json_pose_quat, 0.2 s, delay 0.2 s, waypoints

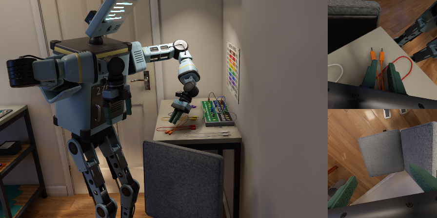R 377 -264 247, 0 0 -100, 1 100 0, 110. L 346 195 58, -24 -65 -72, -93 36 0, 22. Base. Camera 1125 -1091 637, -51 80 -32, 85 52 -6
{"right": {"position": [0.377, -0.264, 0.247], "rotation": [0.001, 0.004, 1.000, 0.001], "gripper": 0.110}, "left": {"position": [0.346, 0.195, 0.058], "rotation": [0.306, 0.526, -0.764, 0.213], "gripper": 0.022}, "base": [0.000, 0.000, 0.000]}

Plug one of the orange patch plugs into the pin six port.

{"right": {"rotation": [0.000, 0.000, 1.000, 0.000]}, "left": {"position": [0.335, 0.168, 0.051], "rotation": [0.302, 0.524, -0.767, 0.214]}}
